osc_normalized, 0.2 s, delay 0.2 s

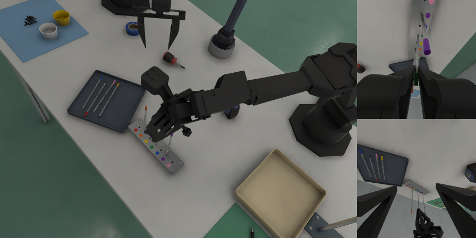R 311 -78 167, 40 36 -84, -68 74 0, 66. L 499 92 142, -2 -48 -88, 100 -1 -1, 4. Camera 785 295 713, -48 -25 -84, -63 77 14

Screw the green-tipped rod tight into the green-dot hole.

[0.000, 0.000, 0.000, 0.000, 0.000, 0.000, -0.99, -0.004, 0.003, 0.001, -0.014, 0.009, -0.255, 1.00]
